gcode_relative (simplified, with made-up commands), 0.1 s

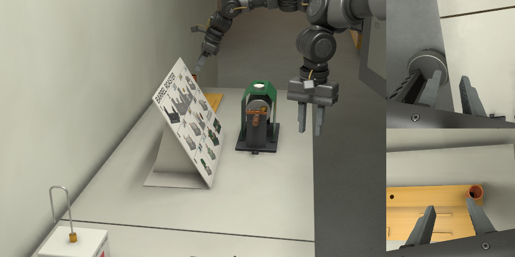R 616 -674 146, 46 -5 -89, -10 -100 1, 50. L 434 293 248, 0 0 -100, 80 -61 0, 31. Base. Camera 817 1482 754, -7 -92 -38, -100 9 -3

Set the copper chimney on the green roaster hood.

T1 G91 G1 X4.8 Y-14.8 Z-4.1 A0.2 B-0.6 C-1.0 S50.1
